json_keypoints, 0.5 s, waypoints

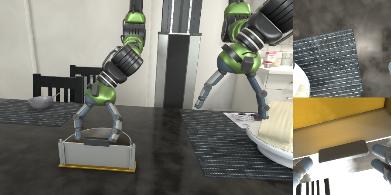R 661 -189 99, 54 9 -84, -2 100 9, 81, tips 0 -50 145, 12 48 147, -12 48 146. L 618 149 202, 0 0 -100, -14 -99 0, 126, tips 0 75 145, 12 -74 147, -12 -74 147. Base. Camera 1083 16 346, -95 -16 -28, -18 98 4
{"right": {"points": [596.1, -199.4, 199.5, 662.1, -238.8, 94.5, 660.0, -138.3, 104.0], "thumb": [0.0, -50.0, 145.0], "index": [11.5, 48.4, 146.8], "middle": [-11.5, 47.8, 146.4]}, "left": {"points": [618.3, 149.0, 321.6, 608.4, 76.7, 201.5, 628.3, 221.4, 201.6], "thumb": [0.0, 75.2, 145.4], "index": [11.5, -74.1, 146.5], "middle": [-11.5, -74.1, 146.5]}, "base": [0.0, 0.0, 0.000]}

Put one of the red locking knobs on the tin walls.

{"right": {"points": [553.5, -263.0, 240.6, 593.2, -283.5, 125.4, 585.2, -225.1, 127.4], "thumb": [0.0, -26.9, 145.1], "index": [11.5, 26.9, 146.4], "middle": [-11.5, 25.8, 146.5]}, "left": {"points": [618.2, 149.1, 321.6, 608.3, 76.9, 201.5, 628.1, 221.6, 201.7]}, "base": [0.2, 0.1, 0.000]}
